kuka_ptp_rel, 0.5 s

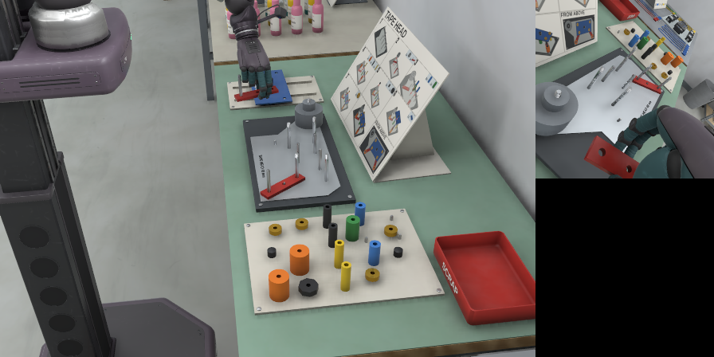R joints -74 81 -40 77 17 57 121, 442 281 103, 0 0 -100, 19 -98 0, 23, tips 15 28 124, 24 65 126, 7 66 125, -10 43 56, -22 42 51. Torso joints 907. Base. Camera 330 -1174 845, 7 82 -57, 99 -11 -3

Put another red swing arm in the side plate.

PTP_REL {A1 8.36, A2 -0.32, A3 -0.90, A4 -0.03, A5 5.27, A6 6.83, A7 6.70}
GRIP(7.2)
SET_thumb({thumb_x 1.1, thumb_y -0.4, thumb_z 1.0})
SET_middle({middle_x 0.4, middle_y 1.0, middle_z 0.9})
